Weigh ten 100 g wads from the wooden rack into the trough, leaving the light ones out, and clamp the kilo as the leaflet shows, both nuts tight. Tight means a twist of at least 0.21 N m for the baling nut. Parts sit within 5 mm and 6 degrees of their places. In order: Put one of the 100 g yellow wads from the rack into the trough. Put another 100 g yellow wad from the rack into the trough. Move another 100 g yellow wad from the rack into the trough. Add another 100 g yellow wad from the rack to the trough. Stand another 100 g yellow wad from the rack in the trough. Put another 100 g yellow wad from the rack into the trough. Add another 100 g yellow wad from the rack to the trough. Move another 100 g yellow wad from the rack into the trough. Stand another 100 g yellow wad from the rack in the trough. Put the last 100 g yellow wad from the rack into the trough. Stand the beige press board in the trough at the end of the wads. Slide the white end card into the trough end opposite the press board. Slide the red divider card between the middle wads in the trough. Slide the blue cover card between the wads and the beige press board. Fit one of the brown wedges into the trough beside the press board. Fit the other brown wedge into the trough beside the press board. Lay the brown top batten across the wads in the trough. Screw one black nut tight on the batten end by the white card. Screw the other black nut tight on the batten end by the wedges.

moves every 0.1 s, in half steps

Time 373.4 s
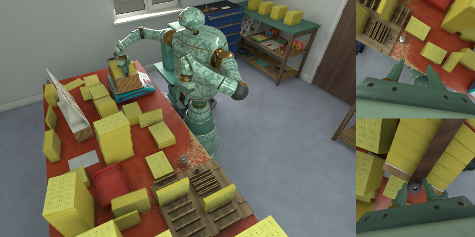C543 R390723621500600499532501595038e422669686 L497691488482597483433500575058e570664470

R500498500500386500500
R502500501500386500500
R502500501500386500500
R500498500500386500500
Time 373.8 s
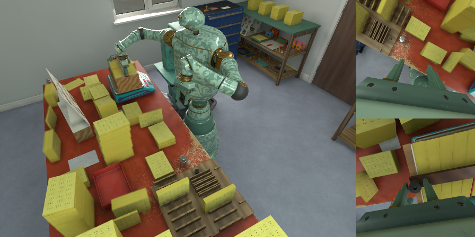C543 R390723620501600500449501586038e421670686 L498691488482597483433500575058e570664470

R500498500500386500500
R502500501500386500500
R502500501500386500500
R500500500500386500500
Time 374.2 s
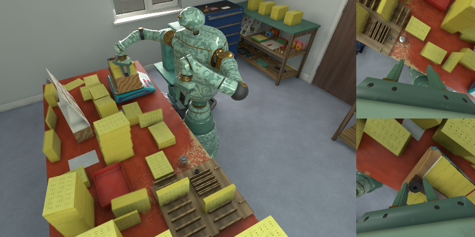C543 R390723620501600501402501518038e421671685 L498691488482597483433500575058e570664470

R500498500498386499500
R500500500498386499500
R501500503499386502500
R502500501499386502500
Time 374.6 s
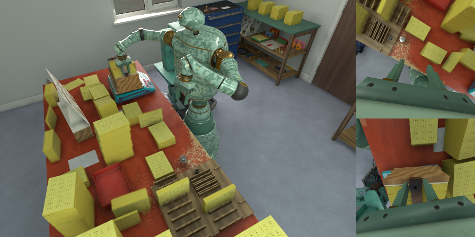C543 R390723620501600500416501446038e421672685 L497691488482597483433500575058e570664470

R500498500500386500500
R500498500500386500500
R500500500498386499500
R500500500498386499500
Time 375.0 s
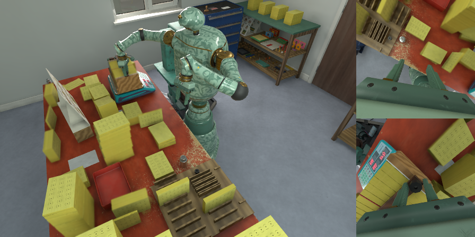C543 R390723620500600501486501401038e421673685 L497691488482597483433500575058e570664470

R500500500499386502500
R502498501499392502500
R502498501500430500500
R499500502500474500462
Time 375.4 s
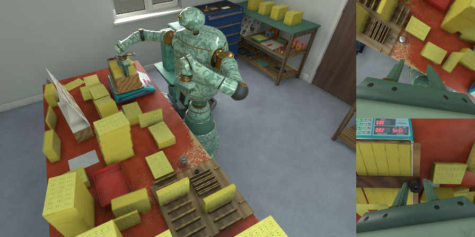C543 R390723620500600500564500423038e421673685 L498691488482597483433500575058e570664470

hold
R500498500500500500500
R499498502
R499498502500506500500
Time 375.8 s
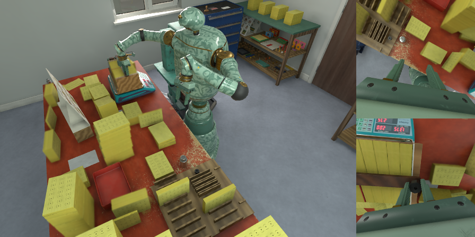C543 R390723620500600500565500424027e422673685 L498691488482597483433500575058e570664470

R499498502500544500500
R499498502502588501500
R499498502502610501500
R499498502502614501500
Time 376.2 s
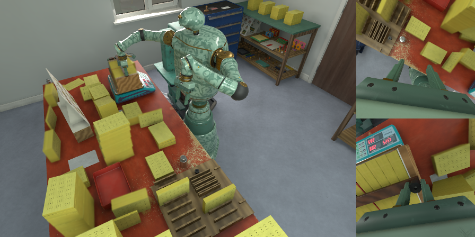C543 R390723620500600500528500404027e421673685 L498691488482597483433500575058e570664470

R499498502502614501500
R499498502503614499500
R499498502503614499500
R499498502503616499500
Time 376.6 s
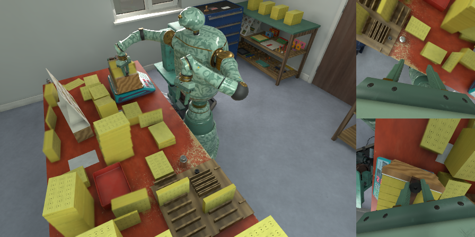C543 R390723620500600500437500422027e421672686 L498691488482597483433500575058e570664470

R499498502503616499500
R499498502501616498500
R499498502501614498500
R499498502501614498500
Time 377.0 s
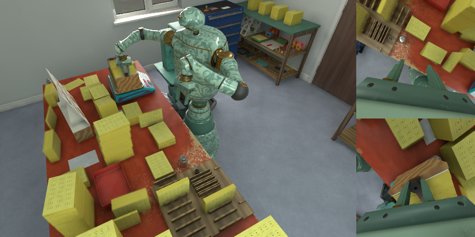C543 R390723620500600500400500496027e421671686 L498691488482597483433500575058e570664470

R499498502501614498500
R499498502501616498500
R499498502501616498500
R499498502501614498500
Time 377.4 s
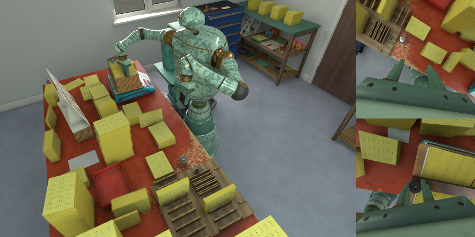C543 R390723620500600500432500573027e421670686 L498691488482597483433500575058e570664470

R499498502499614497500
R499498502499616497500
R499498502499616497500
R499500502499616497500
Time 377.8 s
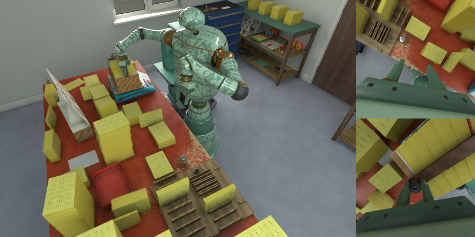C543 R390723620500600500511500599027e421670686 L498691488482597484433500575058e570664470

R499500502498614499500
R499498502498610499500
R499498502498572499500
R499498502498528499500
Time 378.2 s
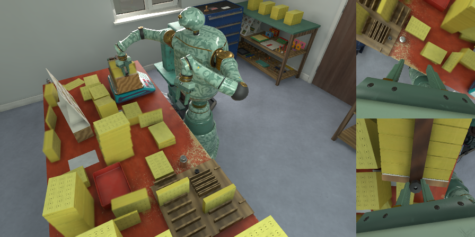C543 R390723620500600500572500569027e421670686 L498691488482597484433500575058e570664470

hold
hold
R499500502500500500500
hold
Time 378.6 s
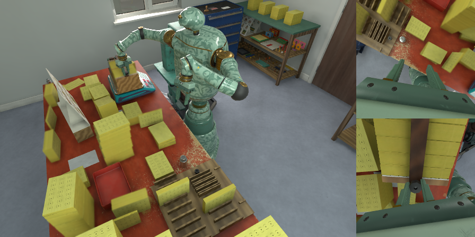C543 R390723620500600500576500565027e421670686 L498691488482597484433500575058e570664470

hold
hold
R499500502500500500511
hold
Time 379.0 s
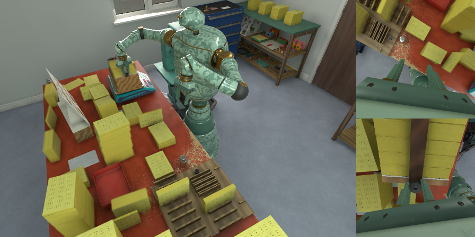C543 R390723620500600500576500565029e421670686 L498691488482597484433500575058e570664470

hold
hold
R503498499500498500500
R502498501498466499500
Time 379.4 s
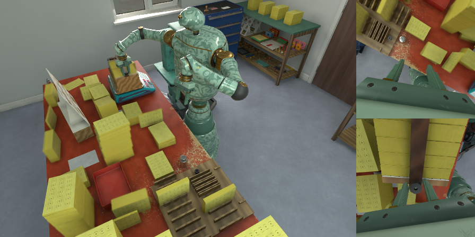C543 R390723620500600500576500565038e421670686 L497691488482597483433500575058e570664470

R502498501498420499500
R501500503500392500500
R500500500500386500500
R500498500500386500500
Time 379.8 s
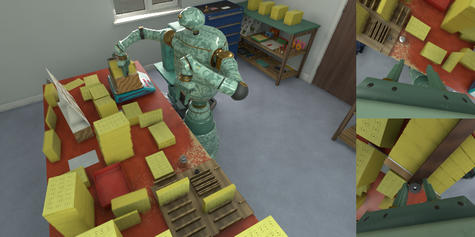C543 R390723620500600500515500599038e421670686 L498691488482597483433500575058e570664470

R500498500500386500500
R502500501500386500500
R502500501500386500500
R500500500500386500500
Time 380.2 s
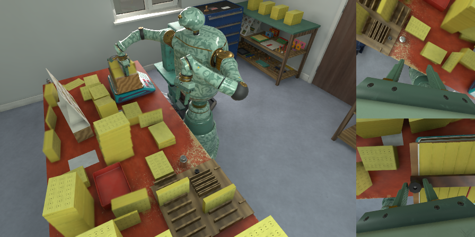C543 R390723620501600500443500582038e421670686 L497691488482597483433500575058e570664470

R500500500500386500500
R500500500500386500500
R500498500499386502500
R502498501499386502500
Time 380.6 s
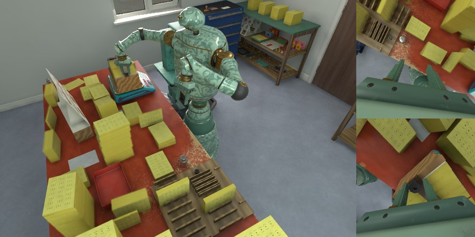C543 R390723620500600500400500500038e421671685 L497691488482597483433500575058e570664470

R502498501500386500500
R500500500500386500500
R500500500500386500500
R499500502500388500500
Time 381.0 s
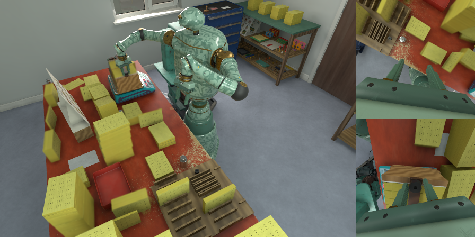C543 R390723620500600500434500425038e421672685 L497691488482597483433500575058e570664470

R501500503500386500500
R500498500499386502500
R500498500499386502500
R500498500500386500500
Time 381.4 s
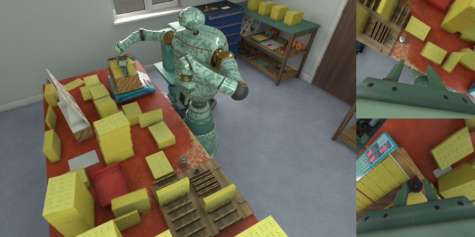C543 R390723620499600500514500401038e422673686 L498691488482597483433500575058e570664470

R502500501500388500500
R502500501500420500500
R500500500500466500462
hold
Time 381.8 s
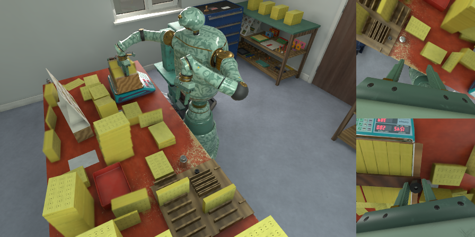C543 R390723620500600500565500424027e422673686 L498691488482597483433500575058e570664470

hold
hold
hold
R499498502500536500500
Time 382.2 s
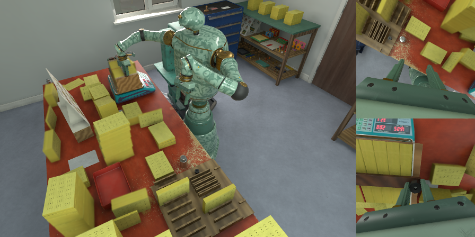C543 R390723620500600500565500424027e422673686 L498691488482597483433500575058e570664470

R499498502500584500500
R499500502500610500500
R499500502500618500500
R499500502500618500500
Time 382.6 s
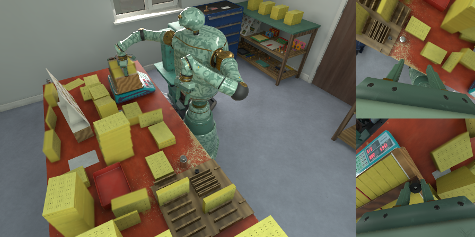C543 R390723620500600500499500400027e422672686 L498691488482597483433500575058e570664470

R499500502500618500500
R499500502500618500500
R499500502500618500500
R499500502500620500500
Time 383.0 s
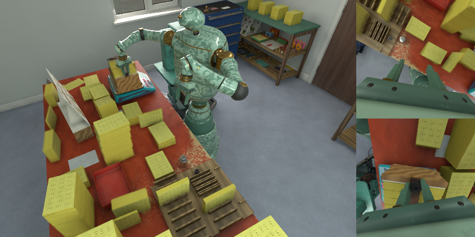C543 R390723620500600500422500437027e421672686 L498691488482597484433500575058e570664470

R499500502500620500500
R499500502500618500500
R499500502500618500500
R501500503500618500500
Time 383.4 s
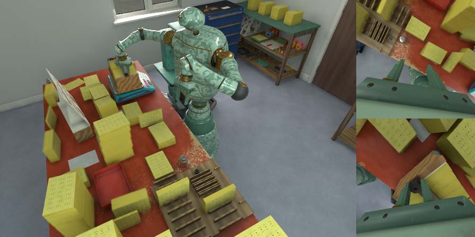C543 R390723620500600500402500521027e421671685 L498691488482597484433500575058e570664470

R501500503500618500500
R501500503501618498500
R501500503500618500500
R501500503500618500500
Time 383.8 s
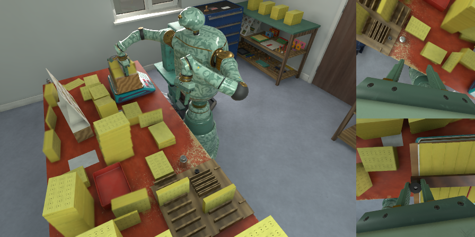C543 R390724620500600500454500589027e421671686 L498691488482597484433500575058e570664470

R501500503500616500500
R501500503500598500500
R501500503500572500500
R501500503500558500500
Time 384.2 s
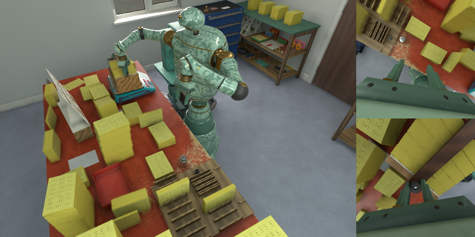C543 R390724620500600500523500597027e421670686 L497691488482597484433500575058e570664470

R501500503500554500500
R501500503500538500500
R501500503500518500500
hold
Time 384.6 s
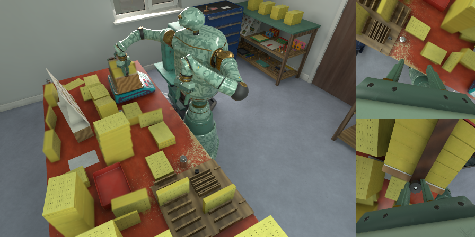C543 R390724620500600500548500588027e421670686 L497691488482597484433500575058e570664470

hold
R501500503500502500512
hold
R500498500
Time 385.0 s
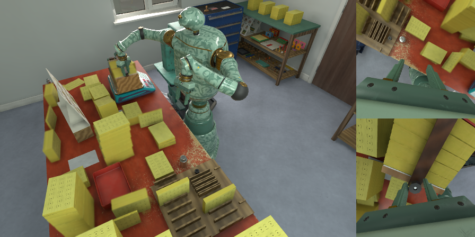C543 R390724621500600500549500587039e421670686 L497691488482597483433500575058e570664470

hold
R501490498
R502462501
R503434499500498500500
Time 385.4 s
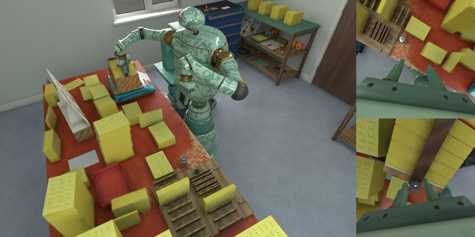C543 R390720620500600500549500587039e421669686 L497691488482597483433500575058e570664470

R506422494499496502500
R515430482501490503500
R531464464502480507500
R545494450502472511500
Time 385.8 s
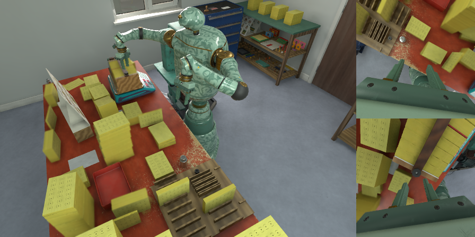C543 R394707616497600500542501591039e419669682 L498691488482597483433500575058e570664470

R551506444502470511500
R550508441502470511500
R550510441502468511500
R552508442502468511500
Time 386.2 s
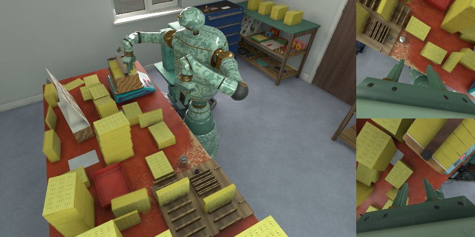C543 R404709604488599501520502598039e414674673 L498691488482597483433500575058e570664470

R552508442502470513500e475502443
R550508441502470513500e475490443
R550508441502468511500e476488435
R545506450501472509500e482490443
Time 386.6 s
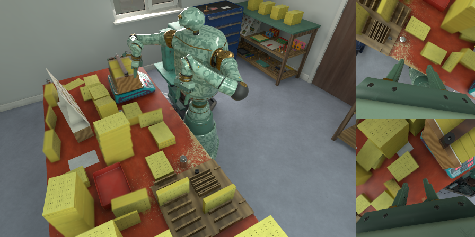C543 R415711591478598499496501600039e408673659 L498691488482597483433500575058e570664470

R527502471501484504500
R509500493499496502500
hold
hold
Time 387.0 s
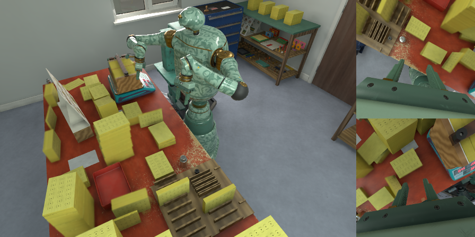C543 R419711587475597497490500599039e407672655 L497691488482597483433500575058e570664470

hold
hold
B501503504
B505508512
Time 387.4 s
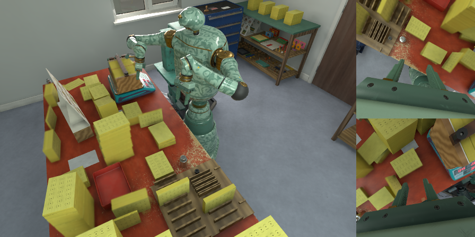C543 R419711587476597497490500599039e407672654 L498691488482597483433500575058e571664470

B509516524
B512524535
B515530545
B518536554
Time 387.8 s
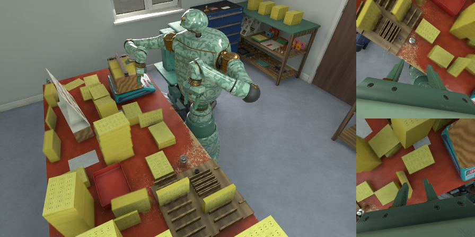C543 R424711564476597495480500598039e405672631 L512691474484597482426500567058e586664464

B521542562
B523547569
B524550573
B524552576
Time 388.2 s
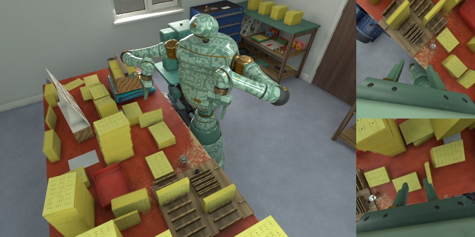C543 R440711522478597490460500592039e409672584 L545691452488597479414500551058e620664457

B524553577
B525552576
B524550573
B523548569
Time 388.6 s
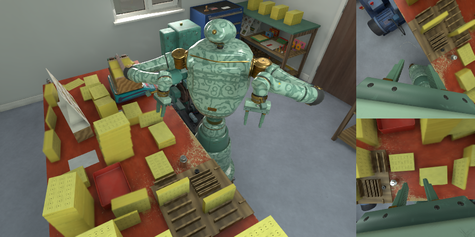C543 R469711480480597485441500580039e425672533 L587691435492597477405500530058e659664457

B521543563
B518537555
B515531546
B513525536
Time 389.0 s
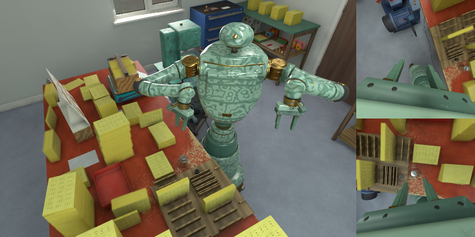C543 R497711454483597482428500569039e444672498 L621691430496597476401500514058e687664463

B509517525
B505509514
hold
hold
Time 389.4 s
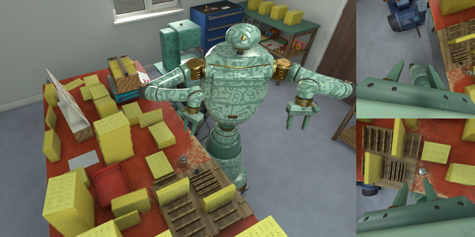C543 R505711447484597481425500566039e450672488 L631691429498597475400500509058e695664465

hold
hold
hold
hold
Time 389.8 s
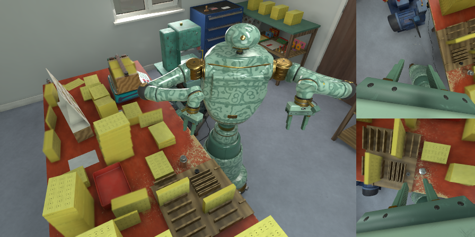C543 R505711447484597481425500566039e450672489 L630691429498597475400500509058e695664465

hold
R506516494504484499507
R513532486506468500500
R515538482506462500500
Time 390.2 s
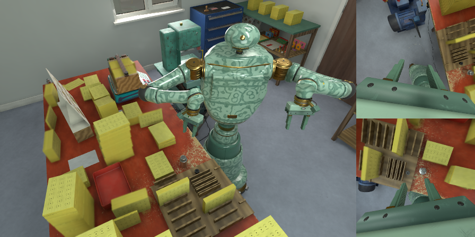C543 R506714446486597482420499559046e451676488 L630691429498597475400500509058e695664465

R512536483508462501500
R512536485508464501500
R513538486506464500500
R516538484506462500500e518546496
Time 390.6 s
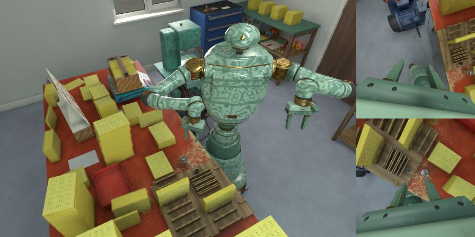C543 R509723442491598485405496531046e454684487 L630691429498597475400500509058e695664465

R514538484508462501500
R514536484508462501500
R514536484506464500500
R512536485506464500500
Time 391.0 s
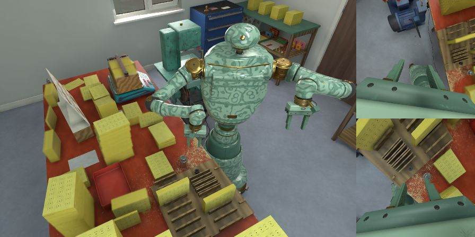C543 R512731438494599490400494503046e458692485 L630691429498597475400500509058e695664465

R512536485506462500500
R512538485506462500500
R513540486506464500500e527540496
R510542489506464500500e527542501
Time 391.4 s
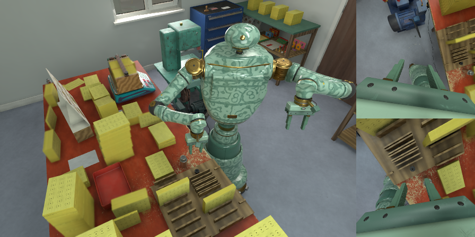C543 R514739435496600493403495478046e463700485 L630691429498597475400500509058e695664465

R507546492506464500500
R506550494504466499500
R506554496503470499500
R503558499503470499500
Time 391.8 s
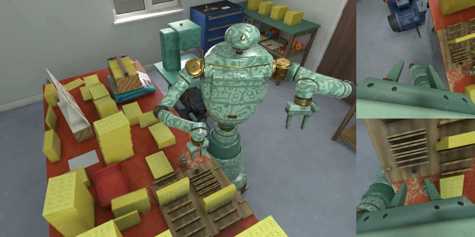C543 R516749433498600498412497453046e468708486 L630691429498597475400500509058e695664465

R500562500503470499500
R502562501501470498500
R501556503501472498500e521534520
R501534503501482498500
